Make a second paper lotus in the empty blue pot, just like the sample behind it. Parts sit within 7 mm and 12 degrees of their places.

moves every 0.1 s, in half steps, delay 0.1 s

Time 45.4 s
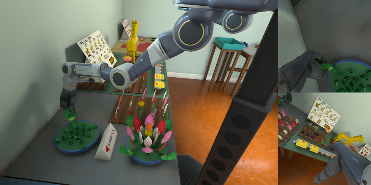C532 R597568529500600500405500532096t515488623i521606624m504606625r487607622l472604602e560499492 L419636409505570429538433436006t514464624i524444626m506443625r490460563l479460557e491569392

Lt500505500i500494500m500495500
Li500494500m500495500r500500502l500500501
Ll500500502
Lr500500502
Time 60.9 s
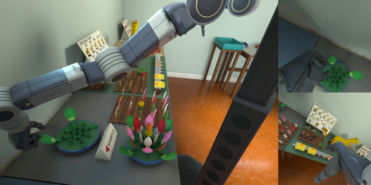C532 R597550528500600500405500532096t515488623i521606624m504606625r487607622l472604602e560480492 L415611354522563575554428544020t515471625i524436626m506436625r490460566l478461559e484548368

R502500499
hold
L502496499
L505496504
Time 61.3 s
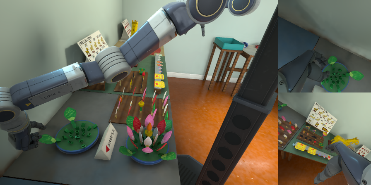C532 R597550528500600500405500532096t515488623i521606624m504606625r487607622l472604602e560481492 L415611354522563575554428544020t515471625i524436626m506436625r490460566l478461559e484548368

L512496518496504502500
L523498542493508504500
L536500572487512505500
L549500592483516507500
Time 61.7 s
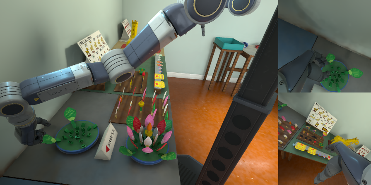C532 R597550528500600500405500532096t515488623i521606624m504606625r487607622l472604602e560481492 L420611363525567570558432545020t515471625i524436626m506436625r490460566l478461559e490554378

L560500600481518510500
L568500598481518510500
L573498595482518509500
L576498591482518509500
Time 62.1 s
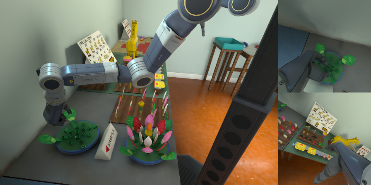C532 R597550529500600500405500532096t515488623i521606624m504606625r487607622l472604602e560481492 L436612386528580553570446546020t515471625i524436626m506436625r490460566l478461559e512566391

L580502587483518511500
L584502582484520513500
L589502577484520513500
L593502573484518513500
